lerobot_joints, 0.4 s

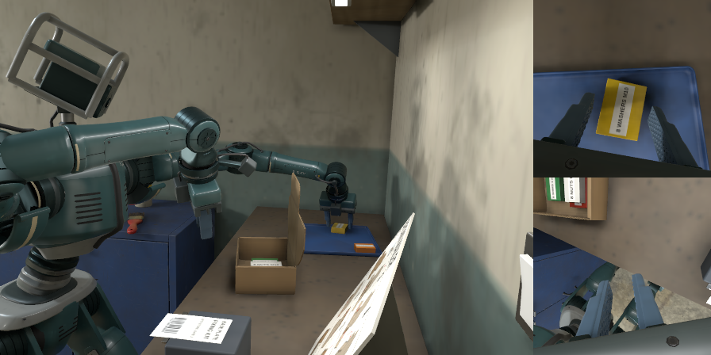R joints 119 41 -99 100 -48 79 -161, 411 -86 1101, -13 41 -90, 60 -69 -40, 24. L joints 97 52 -112 44 -105 77 -94, 546 638 931, 1 50 -87, 100 0 1, 61. Torso joints 358. Base. Camera 789 -845 1352, -32 93 -18, 95 32 3
{"right_j1.pos": 118.9, "right_j2.pos": 40.7, "right_j3.pos": -99.3, "right_j4.pos": 100.1, "right_j5.pos": -47.6, "right_j6.pos": 79.2, "right_j7.pos": -160.8, "right_grip.pos": 22, "left_j1.pos": 96.8, "left_j2.pos": 52.2, "left_j3.pos": -112.1, "left_j4.pos": 44.0, "left_j5.pos": -105.0, "left_j6.pos": 77.0, "left_j7.pos": -94.5, "left_grip.pos": 56, "t1.pos": 358.3, "forward.pos": 0.0, "left.pos": 0.0, "turn_left.pos": 0.0}

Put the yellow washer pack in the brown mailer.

{"right_j1.pos": 118.9, "right_j2.pos": 40.8, "right_j3.pos": -99.3, "right_j4.pos": 100.1, "right_j5.pos": -47.6, "right_j6.pos": 79.2, "right_j7.pos": -160.8, "right_grip.pos": 22, "left_j1.pos": 95.8, "left_j2.pos": 52.1, "left_j3.pos": -112.1, "left_j4.pos": 43.7, "left_j5.pos": -104.9, "left_j6.pos": 76.2, "left_j7.pos": -94.3, "left_grip.pos": 31, "t1.pos": 358.3, "forward.pos": -0.1, "left.pos": 0.0, "turn_left.pos": 0.0}
